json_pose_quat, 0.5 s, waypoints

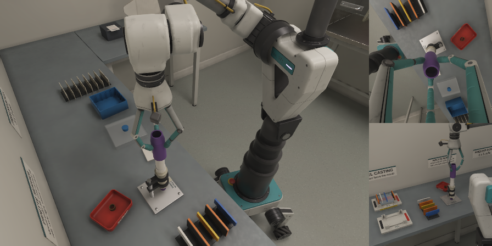R 488 113 255, -1 0 -100, 82 -58 -1, 32, tips 0 -21 198, 20 12 199, -20 12 199. Camera 529 512 732, -19 -68 -71, -96 26 1
{"arm": {"position": [0.488, 0.113, 0.255], "rotation": [0.002, -0.888, -0.460, 0.002], "gripper": 0.032, "thumb": [0.000, -0.021, 0.198], "index": [0.020, 0.012, 0.199], "middle": [-0.020, 0.012, 0.199]}}

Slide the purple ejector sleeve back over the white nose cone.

{"arm": {"position": [0.488, 0.113, 0.212], "rotation": [0.003, -0.888, -0.460, 0.001], "gripper": 0.017, "thumb": [0.000, -0.004, 0.193], "index": [-0.004, -0.002, 0.190], "middle": [0.003, -0.002, 0.190]}}
